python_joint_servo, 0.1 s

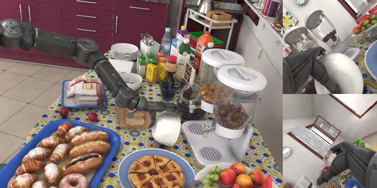R joints 15 24 -17 136 24 -39 105, 486 -57 1085, 32 93 16, 94 -33 4, 81, tips 13 -10 103, 18 89 104, 3 90 105, -11 90 102, -24 88 86. L joints 48 69 -67 72 -3 -46 100, 587 634 840, 39 43 -81, -55 -60 -58, 81, tips 13 32 89, 17 -110 90, 3 -107 94, -10 -111 88, -26 -105 70. Torso joints 653. Camera 1300 -162 1548, -65 58 -48, 63 77 9
right.servo_j([0.263, 0.417, -0.303, 2.377, 0.418, -0.681, 1.837])
right.gripper.move(0.081)
right.move_thumb(0.013, -0.010, 0.103)
right.move_index(0.018, 0.089, 0.104)
right.move_middle(0.003, 0.090, 0.105)
right.move_ring(-0.011, 0.090, 0.102)
right.move_little(-0.024, 0.088, 0.086)
left.servo_j([0.846, 1.199, -1.166, 1.248, -0.052, -0.803, 1.754])
left.gripper.move(0.081)
left.move_thumb(0.013, 0.032, 0.089)
left.move_index(0.017, -0.110, 0.090)
left.move_middle(0.003, -0.107, 0.094)
left.move_ring(-0.010, -0.111, 0.088)
left.move_little(-0.026, -0.105, 0.070)
torso.move(0.653)

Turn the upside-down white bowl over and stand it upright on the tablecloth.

left.servo_j([0.946, 1.209, -1.181, 1.215, 0.334, -0.778, 1.421])
left.move_thumb(0.011, 0.031, 0.089)
left.move_index(0.017, -0.103, 0.095)
left.move_middle(0.003, -0.101, 0.099)
left.move_ring(-0.010, -0.105, 0.092)
left.move_little(-0.024, -0.100, 0.076)
